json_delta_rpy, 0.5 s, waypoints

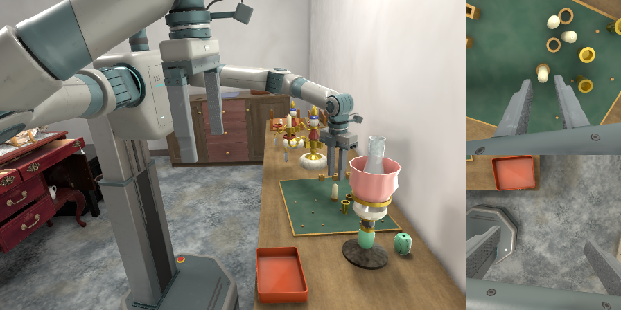R 454 -480 441, 0 0 -100, 0 -100 0, 128. L 723 59 119, 1 0 -100, 70 -71 0, 34. Base. Camera 638 -913 594, -28 89 -37, 96 26 -9

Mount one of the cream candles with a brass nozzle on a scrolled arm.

{"right": {"position": {"x": 0.2, "y": 0.0, "z": -0.1}, "rotation": {"roll": -0.1, "pitch": 0.0, "yaw": 0.0}}, "left": {"position": {"x": -0.6, "y": 0.8, "z": -53.2}, "rotation": {"roll": -0.4, "pitch": 0.5, "yaw": 0.5}}, "base": {"forward": -0.1, "left": 0.0, "turn_left": 0.0}}
